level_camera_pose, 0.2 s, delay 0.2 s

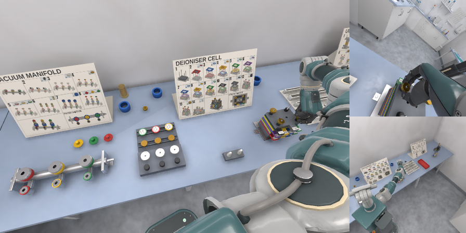R 552 583 398, 0 100 0, 15 0 -99, 15, tips 14 26 124, 24 57 126, 6 56 126, -10 42 56, -22 42 51. Base. Head -27 55. Camera 713, 0 82 57, 100 0 0
R638646350500600500515500401015t500500500i500500500m500500500r500500500l500500500 B500500500 E500500

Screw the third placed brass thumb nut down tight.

R638646350501600499513499401001t506522494i497483493m499488493
